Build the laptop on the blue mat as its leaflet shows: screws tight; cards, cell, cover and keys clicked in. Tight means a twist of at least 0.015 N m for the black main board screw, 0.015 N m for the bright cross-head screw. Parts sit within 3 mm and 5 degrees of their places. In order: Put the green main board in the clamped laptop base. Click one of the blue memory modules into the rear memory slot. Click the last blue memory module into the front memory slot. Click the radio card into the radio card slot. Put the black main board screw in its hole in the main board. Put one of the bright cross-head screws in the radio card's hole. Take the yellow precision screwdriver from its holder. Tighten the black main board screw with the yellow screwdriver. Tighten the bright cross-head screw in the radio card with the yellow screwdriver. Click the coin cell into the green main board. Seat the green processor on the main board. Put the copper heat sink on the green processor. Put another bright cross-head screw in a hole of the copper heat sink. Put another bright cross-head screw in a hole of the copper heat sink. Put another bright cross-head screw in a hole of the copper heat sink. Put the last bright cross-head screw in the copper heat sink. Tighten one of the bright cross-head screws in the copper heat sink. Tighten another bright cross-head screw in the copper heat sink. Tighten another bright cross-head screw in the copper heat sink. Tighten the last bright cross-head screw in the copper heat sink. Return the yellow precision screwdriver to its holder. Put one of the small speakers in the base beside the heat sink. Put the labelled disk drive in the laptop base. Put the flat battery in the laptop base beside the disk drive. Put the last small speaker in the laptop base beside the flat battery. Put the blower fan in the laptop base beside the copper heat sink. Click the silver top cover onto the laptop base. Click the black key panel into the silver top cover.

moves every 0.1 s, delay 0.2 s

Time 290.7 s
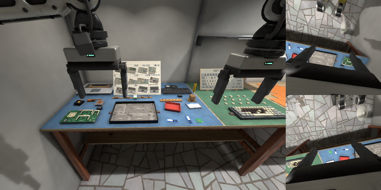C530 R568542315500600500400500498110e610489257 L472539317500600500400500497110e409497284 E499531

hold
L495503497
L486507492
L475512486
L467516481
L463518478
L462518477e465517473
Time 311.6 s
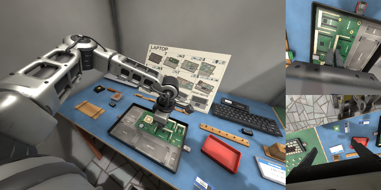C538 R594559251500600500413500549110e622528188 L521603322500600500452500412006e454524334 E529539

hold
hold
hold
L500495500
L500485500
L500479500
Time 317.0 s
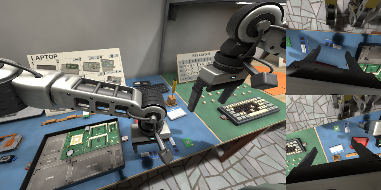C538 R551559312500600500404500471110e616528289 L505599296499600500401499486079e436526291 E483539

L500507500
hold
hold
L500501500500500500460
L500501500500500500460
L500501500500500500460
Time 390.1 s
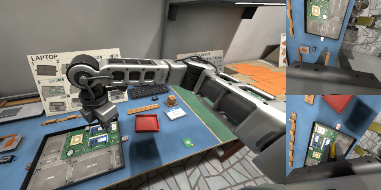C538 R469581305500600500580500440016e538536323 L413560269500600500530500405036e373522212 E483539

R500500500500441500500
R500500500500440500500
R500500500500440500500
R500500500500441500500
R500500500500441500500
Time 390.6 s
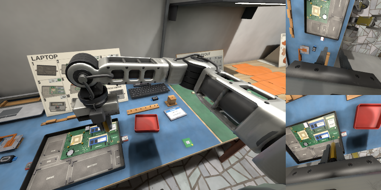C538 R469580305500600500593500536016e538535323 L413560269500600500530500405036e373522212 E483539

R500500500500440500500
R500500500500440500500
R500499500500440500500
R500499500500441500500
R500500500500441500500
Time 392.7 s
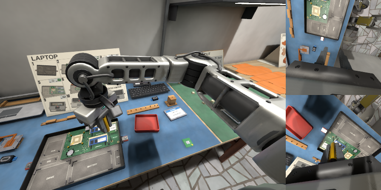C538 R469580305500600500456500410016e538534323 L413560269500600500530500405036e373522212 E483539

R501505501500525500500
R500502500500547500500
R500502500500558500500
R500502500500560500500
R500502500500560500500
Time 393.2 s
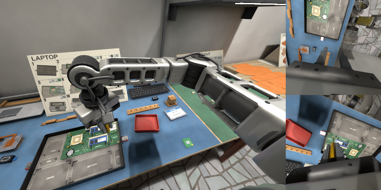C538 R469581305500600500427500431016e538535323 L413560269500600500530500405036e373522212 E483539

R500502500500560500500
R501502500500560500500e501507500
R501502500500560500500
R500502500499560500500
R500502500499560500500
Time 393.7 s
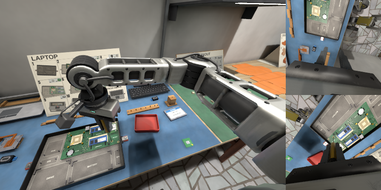C538 R468581305500600501403500524016e538536323 L413560269500600500530500405036e373522212 E483539

R500502500500561500500
R500502500500561500500
R500502500500560500500
R500502500500560500500
R500502500500560500500
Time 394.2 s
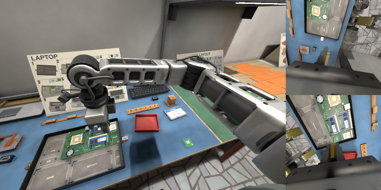C538 R469581305500600500491500600016e538536323 L413559269500600500530500405036e373522212 E483539

R500502500500560500500
R500502500500560500500
R500502500500561500500
R500502500500561500500
R500502500500560500500
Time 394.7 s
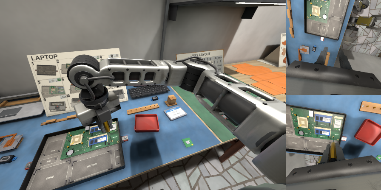C538 R469581305500600500585500552016e538537323 L413559269500600500530500405036e373522212 E483539

R500502500500560500500e502491501
R500502500500556500500
R500499500499535500500
R500496500499509500500
R500496500500478500500
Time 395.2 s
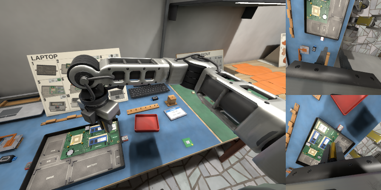C538 R469581305499600500590501456016e538535323 L413559269500600500530500405036e373522212 E483539

R500498500501453500500
R500499500500442500500
R500499500500441500500
R500500500500441500500
R500500500500440500500
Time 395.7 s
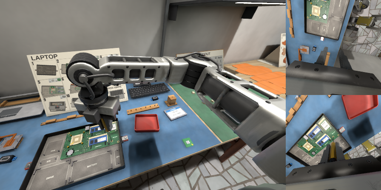C538 R469580305500600499600500492016e538534323 L413559269500600500530500405036e373522212 E483539

R500500500500440500500
R500500500500440500500
R500500500500440500500
R500500500500441501500
R500500500500441501500
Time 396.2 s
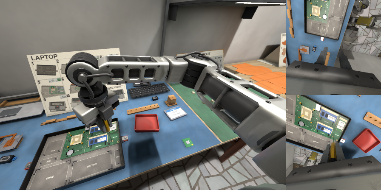C538 R469580305501600500550500586016e538534323 L413559269500600500530500405036e373522212 E483539

R500500500500440500500
R500500500500440500500
R500500500500440500500
R500500500500440500500
R500500500500440500500
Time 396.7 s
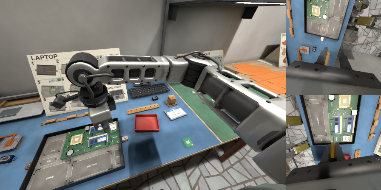C538 R469580305500600500444500583016e538534323 L413559269500600500530500405036e373522212 E483539

R500500500500440500500
R500500500500441500500
R500500500500441500500
R500500500500444500500
R500500500500465500500
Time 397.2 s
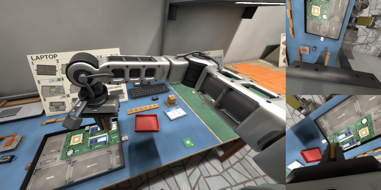C538 R469580305500600500401500486016e538534323 L413559269500600500530500405036e373522212 E483539

R500500500500487500500
hold
hold
R500504501
R500507501500504500500
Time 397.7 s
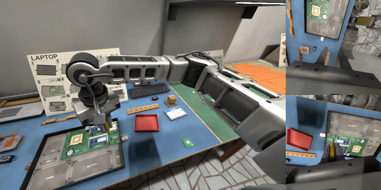C538 R469580305500600500422500437016e538534323 L413559269500600500530500405036e373522212 E483539

R500506500500525500500
R500504500500547500500
R500504500500557499500
R500504500500559500500
R500504500500559500500
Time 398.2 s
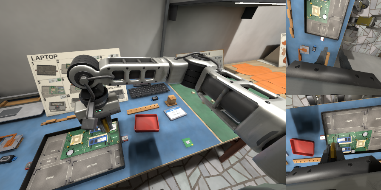C538 R469581306500600500409500458016e538534323 L413559269500600500530500405036e373522212 E483539

R500504500500559500500
R500504500500560500500
R500504500500560500500
R500504500500560500500
R500504500500559500500
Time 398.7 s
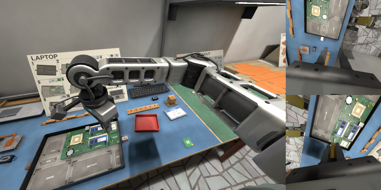C538 R468581305500600500428500570016e538535323 L413559269500600500530500405036e373522212 E483539

R500504500500559500500
R500504500500560500500
R500504500500560500500
R500504500500560500500
R500504500500559500500
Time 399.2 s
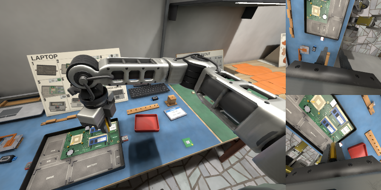C538 R468581305500600500519500598016e538535323 L413559269500600500530500405036e373522212 E483539

R500504500500559500500e501506500
R500504500500560500500e500508500 Le500498499
R500504500500560500500
R500504500500560500500
R500503501500556500500
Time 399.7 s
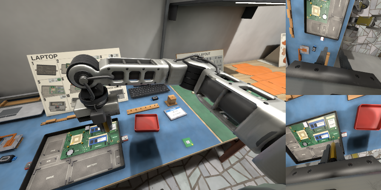C538 R469581305500600500596500527016e538536323 L413559269500600500530500405036e373521212 E483539

R500500501500535500500
R500496500500513500500
R500495500500503500500
hold
hold
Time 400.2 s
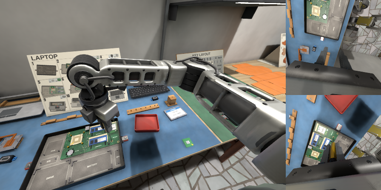C539 R469580305500600500583500444016e538537323 L413559269500600500530500405036e373521212 E483539

hold
R500496501500489500500
R500492501500476500500e502488501
R501491502500463500500e502483502
R501494503500453500500e501488500
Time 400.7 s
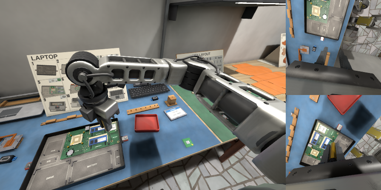C539 R469578306500600500589500454016e538536323 L413559269500600500530500405036e373521212 E483539

R501496503500447500500
R500496503500445501500
R500496504500445501500
R501498505501446500500
R501499505501446500500
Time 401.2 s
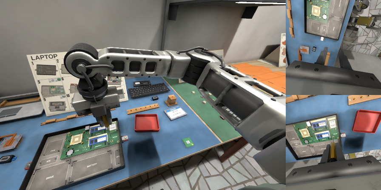C538 R469575307499600500590501543016e539531323 L413559269500600500530500405036e373521212 E483539

R501500505500445500500
R501500505500445500500
R501500505500445500500
R501500505500445500500
R501500505500445500500
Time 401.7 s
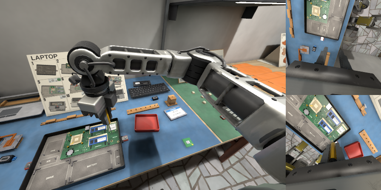C538 R469575310500600500511500599016e540531323 L413559269500600500530500405036e373521212 E483539

R501500505500445500500
R501500505500445500500
R501500506500445500500
R501500506500445500500
R501500505500445500500
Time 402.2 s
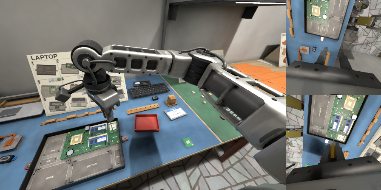C538 R470575313500600499420500560016e540532323 L413559269500600500530500405036e373521212 E483539

R501500505500445500500
R501501505500445500500
R500501505500447500500
R500502504500452500500
R500503502500459500500
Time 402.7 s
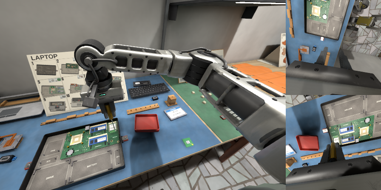C538 R470575315500600500404500472016e541532323 L413559269500600500530500405036e373521212 E483539

R501504501500471500500
R501505501500482500500
R500503501500491500500
R500501500
hold
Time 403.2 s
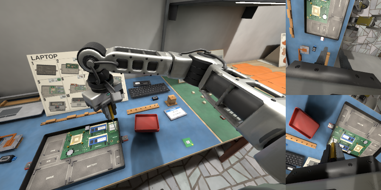C538 R471577317501600500442500418016e541533323 L413559269500600500530500405036e373521212 E483539

hold
hold
R499503500
R499505499
R500506499
R500506500500504501500
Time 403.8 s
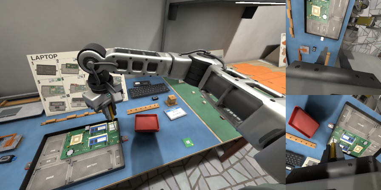C538 R470578317501600500443500418016e541533323 L413559269500600500530500405036e373521212 E483539

R500504501500525501500
R500504501500547500500
R500504500500558500500
R500504500500560500500
R500504500500560500500
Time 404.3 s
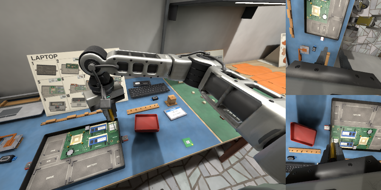C538 R470579316500600499412500452016e542534324 L413559269500600500530500405036e373521212 E483539

R500504500500560500500
R500504500500560500500
R500504500500561500500
R500504500499561500500
R500504500499560500500
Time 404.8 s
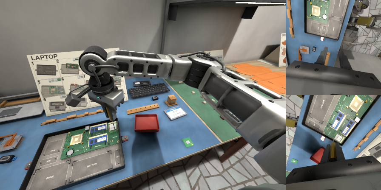C538 R470579317500600500419500558016e542534324 L413559269500600500530500405036e373521212 E483539

R500504500500560500500
R500504499500560500500
R500504500500560500500
R500504500499561500500
R500503500499561500500
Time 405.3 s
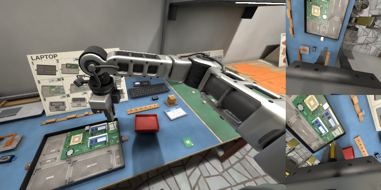C538 R470579317500600501517499599016e541535324 L413559269500600500530500405036e373521212 E483539

R500503499500560500500
R499503499500560500500e498508499
R499503500500560500500
R499503500499561501500e500497500
R500503500500557501500e502490501
